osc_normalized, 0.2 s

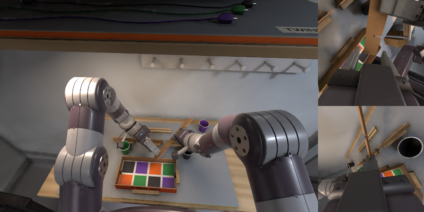R 447 -47 152, 59 42 -69, -33 -66 -68, 2. L 382 51 139, -32 -66 -68, -59 -42 69, 62. Base. Camera 24 5 767, 72 4 -70, 6 -100 0

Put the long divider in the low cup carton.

[0.000, 0.000, 0.000, 0.000, 0.000, 0.000, 0.99, 0.009, 0.050, 0.017, -0.052, -0.061, 0.072, -0.33, 0.000, 0.000, 0.000]
